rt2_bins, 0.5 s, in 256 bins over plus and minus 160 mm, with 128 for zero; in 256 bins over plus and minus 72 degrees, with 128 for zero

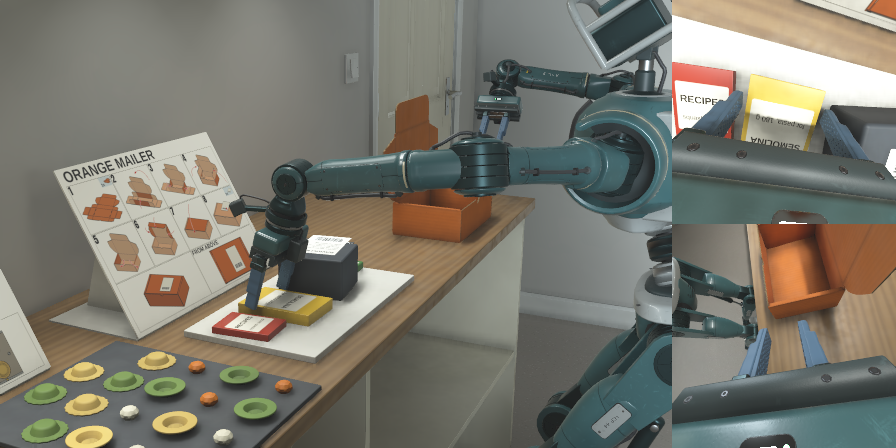R 419 -363 177, 0 71 -71, 100 0 -1, 35. L 558 531 43, 26 0 -97, 0 -100 -1, 97. Base. Camera -137 1731 548, 41 -87 -27, -90 -43 0

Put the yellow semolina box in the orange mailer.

0 128 128 128 128 128 128 173 128 128 122 128 128 128 122 128 128 128
